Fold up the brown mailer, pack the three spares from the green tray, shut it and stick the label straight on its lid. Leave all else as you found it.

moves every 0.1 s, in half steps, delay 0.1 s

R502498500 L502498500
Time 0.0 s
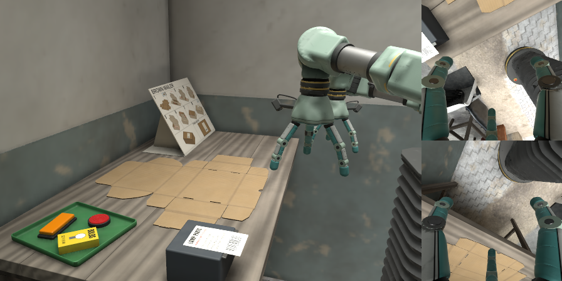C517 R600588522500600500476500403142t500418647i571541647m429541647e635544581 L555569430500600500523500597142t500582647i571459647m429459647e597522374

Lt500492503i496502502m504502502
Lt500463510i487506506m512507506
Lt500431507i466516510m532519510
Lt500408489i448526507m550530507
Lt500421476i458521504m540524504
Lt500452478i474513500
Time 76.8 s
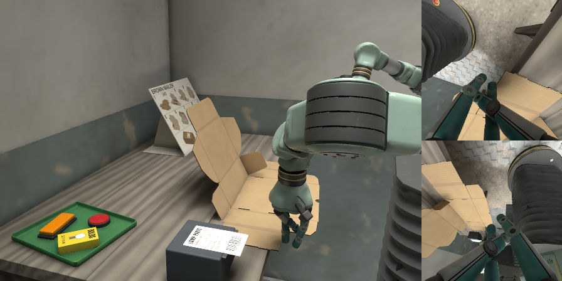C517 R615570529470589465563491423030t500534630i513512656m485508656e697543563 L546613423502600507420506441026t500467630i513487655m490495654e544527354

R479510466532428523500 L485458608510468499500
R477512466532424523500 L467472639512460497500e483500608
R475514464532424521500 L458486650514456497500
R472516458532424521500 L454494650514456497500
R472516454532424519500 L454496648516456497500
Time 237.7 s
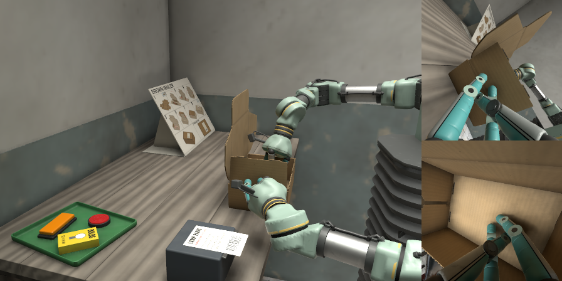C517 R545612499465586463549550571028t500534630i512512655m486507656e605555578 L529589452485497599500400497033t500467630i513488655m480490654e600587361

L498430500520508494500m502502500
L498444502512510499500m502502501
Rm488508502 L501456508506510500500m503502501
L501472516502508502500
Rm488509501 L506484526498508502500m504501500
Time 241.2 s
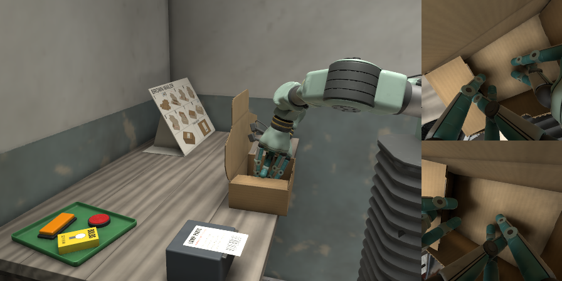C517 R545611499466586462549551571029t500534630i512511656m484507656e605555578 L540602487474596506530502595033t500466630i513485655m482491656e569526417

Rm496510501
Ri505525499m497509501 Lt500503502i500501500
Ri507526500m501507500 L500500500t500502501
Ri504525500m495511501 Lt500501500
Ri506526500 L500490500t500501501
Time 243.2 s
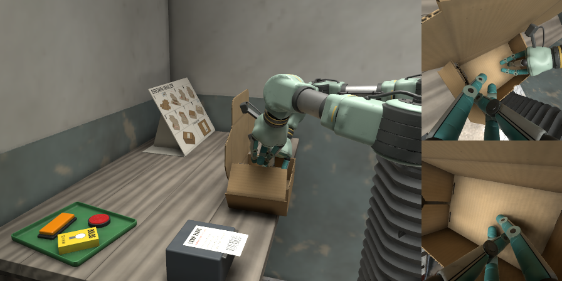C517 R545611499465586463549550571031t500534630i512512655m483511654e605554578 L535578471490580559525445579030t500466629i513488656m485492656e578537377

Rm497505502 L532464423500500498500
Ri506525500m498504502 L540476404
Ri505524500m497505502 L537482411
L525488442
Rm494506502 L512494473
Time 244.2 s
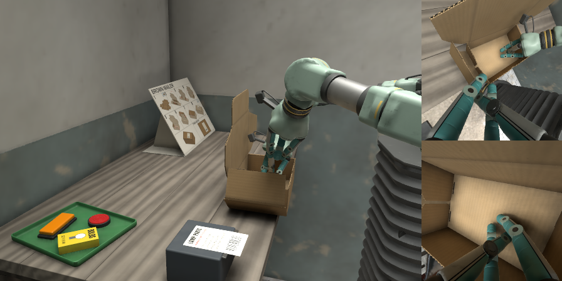C517 R545611499466586463549550571029t500534630i513512655m486507656e605554578 L543569453490580559525444579030t500466630i513488656m485492656e588534362

Ri504524500 Lt500503503i502499500m498499500
Ri506525500 Lt500524516i514493501m486492501
Rm496506501 Lt500555525i532484500m472483500
Lt500584521i550476494m454473494
Ri507525500 Lt500592502i547477490m457475491
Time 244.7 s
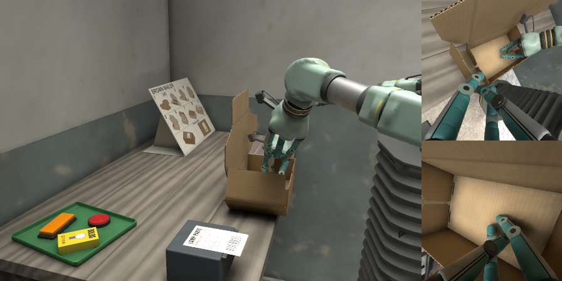C517 R545611499465586463549550571029t500534630i511512655m484508655e605554578 L543570453491580559525444579031t500488645i524482657m475486657e588534362

Rm496506502 Lm467481490
Rm495506502
Ri505524501m496506502 Lt500512495
Ri504523501
Ri503523501 L496504496502500500500t500493500i495503500m505503500
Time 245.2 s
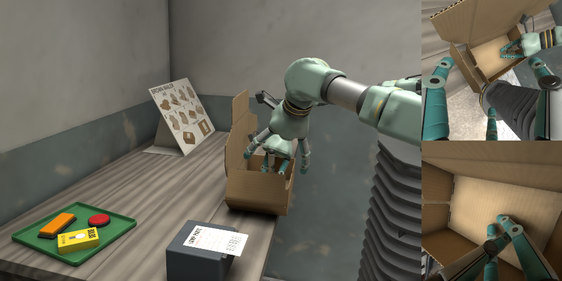C517 R545611499465586463549550571030t500534630i513512655m485508655e605554578 L543569453490580559525444579142t500580647i570460647m430460647e588534362

Ri505524500m494507502 L489514487506498501500t500484500i490506500m510506500
Ri506524500 L480524476512496501500t500487500i490506500m510506500
L475530470514494501500t500492499i491505499m509505499
Rm494507501 L471530466516494501500t500496500i491505500m509505500
Rm496506501 L471532468516494501500t500497500i490506500m510505500
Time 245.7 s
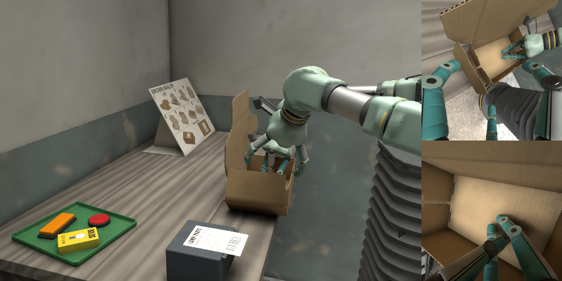C517 R545611499465586463549550571029t500534630i512512655m486507656e605554578 L540573450489577563524440577119t500566647i559466647m441466647e590538359

Ri504523500m495506501 L471534466516494503500t500496500i490506500m510506500
Rm493507502 L473534468516494503500t500494500i490506500m510506500
Ri503523500 L471532468514494503500t500492500i490506500m510506500
Ri504523501 L471532468514494501500t500492500i490506500m510506500
Ri503523501m494507501 L471532468514494501500t500492500i490506500m510506500
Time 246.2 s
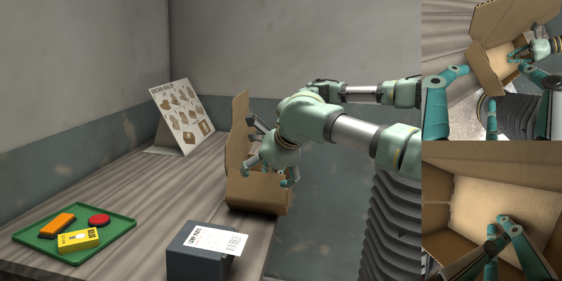C517 R545611499465586463549550571029t500534630i512512655m486507656e605554578 L534579443486569571521432570092t500559647i545474647m455474647e594545354

Ri502522500m495506501 L473532468516494501500t500492500i496502500m505503500
Rm494507501 L473532468516494501500t500492500i495502500m505502500
Ri506524500m493508502 L473534468516496501500t500489500i497502500m503502500
Ri504523500 L471534468516494501500t500498499i496502499m504502499
L471534468516494503500t500492499i487508497m513508497
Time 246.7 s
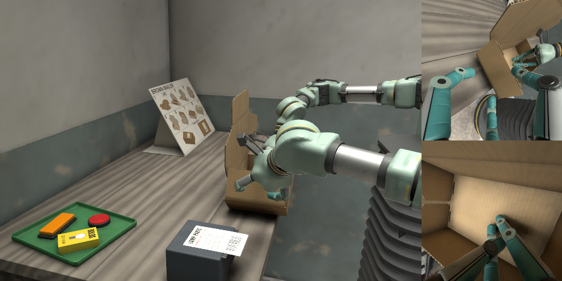C517 R545611499465586463549550571028t500534630i511511655m486508655e605554578 L528586437483561577519425563070t500546647i536479647m464479647e597552352

Ri505523500m492508502 L474532476514494503500t500496500i499501500m501500500
Rm491509502 L477530492t500492499i493504498m507504498
L481526510t500498500i505497501m494497501
Ri506524500 L482526524m496498501
Rm490509502 L484526527
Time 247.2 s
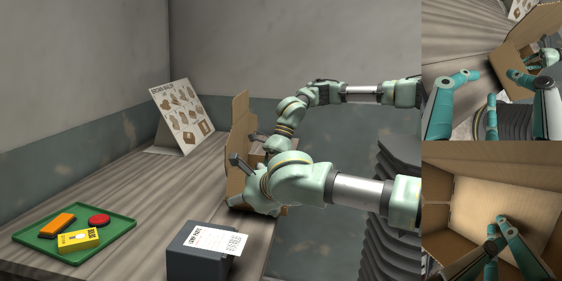C517 R545611499465586463549550571028t500534630i511512655m485508656e605554578 L523592433480554582518420557053t500538646i529484645m471483645e597558352

L484526527t500501501i503498501e476508524
Ri507524500 L486526527
L484524527
L486522525
Ri508524500m489509502
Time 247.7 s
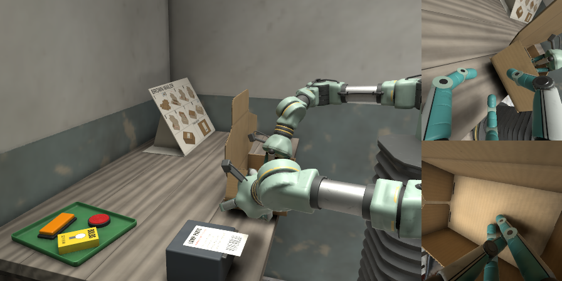C517 R545611499465586463549550571028t500534630i511512655m486508656e605554578 L520598438480554582518420557061t500539647i534481647m467481647e593560356

hold
Rm489509501
Ri509524500
hold
hold
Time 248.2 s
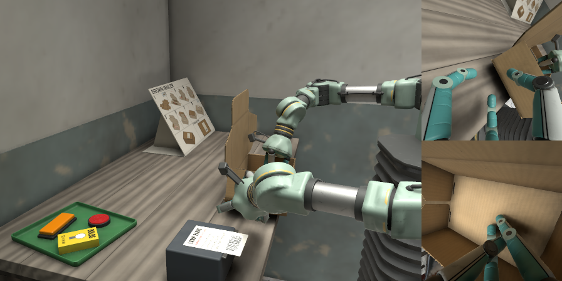C517 R545611499465586463549550571029t500534630i511512655m484509655e605555578 L519600440479554582518420557061t500539647i534480647m467481647e592561358

Ri510525500m491507502
Ri511525500
Ri511525500 L500498504
Ri512525499m492507503
hold
Ri512525499
Ri510524499m493507502
Rm493507502
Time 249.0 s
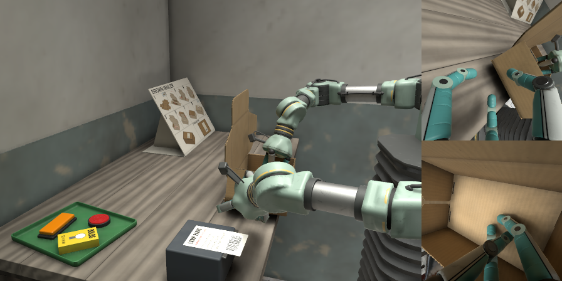C517 R545612499466586463549550571031t500534630i514513654m485508655e605555578 L519600440479554582518420557061t500539647i534480647m467481647e592561358

hold
L505504516
Ri507522502 L513508533498500500500
Ri506521502 L520506550492500501500
Ri506521503 L521496558484500503500
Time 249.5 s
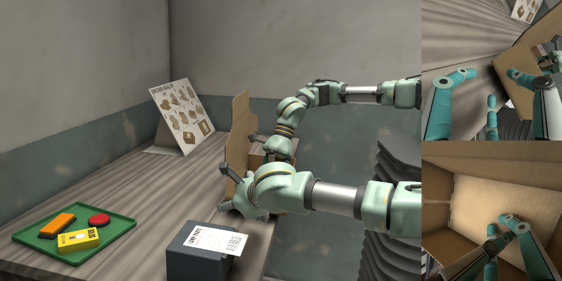C517 R545612499466586463549550571031t500534630i515514652m486507655e605555578 L519600442479554582518420557061t500539647i534480647m467481647e592561358

Ri506521503m492508503 L519488563478500506500
Ri506521503m492509503 L519484565476500506500
Ri507520502m492510502 L519484563476502506500
Ri507520502m492510502 L519484563474502506500
Ri506519502 L519488561467502509500
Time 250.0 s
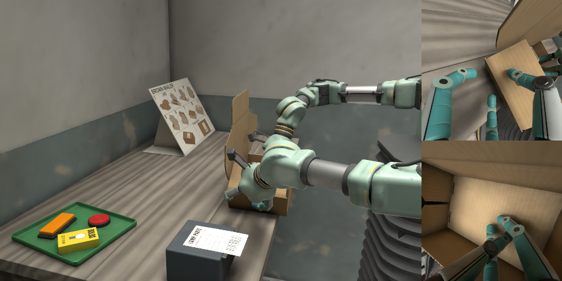C517 R545611499465586463550550571030t500534630i512514654m484507656e605554578 L523599454478563574521429567061t500539647i534480647m467481647e587555362

Ri506518502 L519494557457500514500
Ri507518502m496508501 L516498553447498516500
Ri510520501m496509501 L514504547442498521500
Ri511520501m495510501 L511510539440498521500
Rm493511501 L508518527442498523500t500500499e462428596
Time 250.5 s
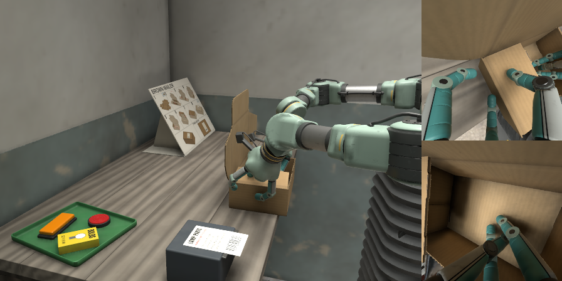C517 R545611499465586464550550571030t500534630i511513655m484507656e605554578 L527599464471580553526454585061t500539647i534480647m467481647e579542374

Ri512520501 L505516516455498518500
Rm493510502 Lm499501500
Rm494510502 Lt500501500
Ri513520501 Lm498501500
Lt500501501
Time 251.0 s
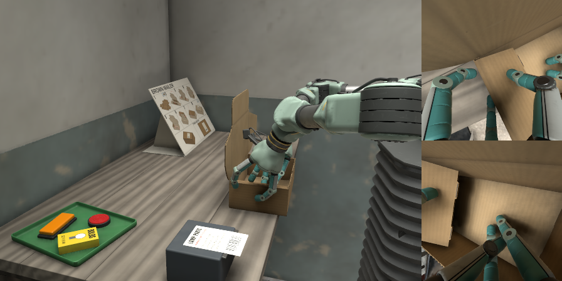C517 R545611499465586463550550571030t500534630i511512655m484508655e605554578 L527601467461588529529482594061t500538646i534480647m467480647e574532386

Ri513520501 Lm498501500
Ri514520501m494510502 L500500504492500503500t500502501i495503500m504503500
L500496506474500506500t500501500
L501494508465500511500
Ri515520501 L499502506471500510500i495503500m505503500
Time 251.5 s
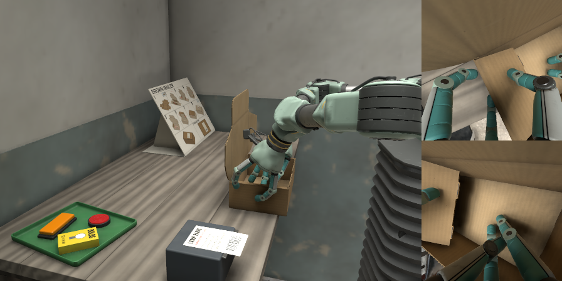C517 R545611499465586463550550571030t500534630i511513656m485508656e605554578 L528601467460588525529486595059t500540647i531482647m468481647e574531388

L498512502485500509500m505503500
Rm494510501 L500522498495500508500i499501500m502502500
L500528496500500506500t500493499i491506497m509506497
Ri516520500m493510502 L500532496500500506500m506505497
Ri516520500m493510502 L500532498502500506500
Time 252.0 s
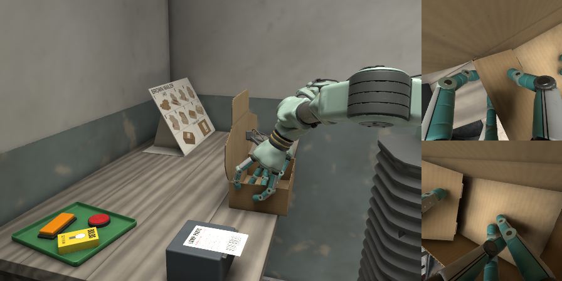C517 R545611499465586463550550571030t500534630i512512656m485508655e605554578 L527603467454588514530500596051t500539646i527484647m473484647e572528395

Ri516520500 L502530500t500495500
Ri515519500 L502530500502500506500t500496500i497504499m502503500
Ri514518500 L502528500t500495500i496505499m502504500
Ri513518499 L500524500500500504500t500495499i494506498m504505500
L500516502t500494499i493507498m505505499
